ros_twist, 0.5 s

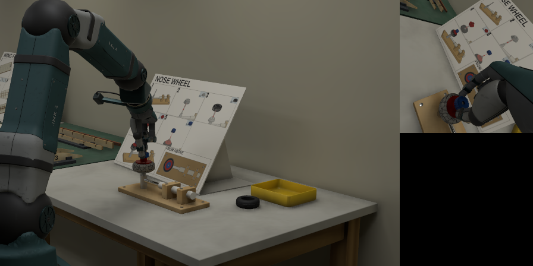R 521 331 956, 0 0 -100, 83 56 0, 9, tips 9 29 124, 21 62 126, 7 45 70. Base. Camera -364 -1057 1314, 60 78 -18, 80 -61 2

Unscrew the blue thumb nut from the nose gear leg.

twist: {linear: {x: 0.000, y: 0.000, z: 0.000}, angular: {x: 0.00, y: 0.00, z: 0.00}}
gripper: {position: 0.000}
thumb: {thumb_x: -0.020, thumb_y: -0.027, thumb_z: 0.011}
index: {index_x: 0.016, index_y: 0.028, index_z: 0.014}
middle: {middle_x: 0.000, middle_y: 0.000, middle_z: 0.000}
cmd_vel: {linear: {x: 0.000, y: 0.000}, angular: {z: 0.000}}
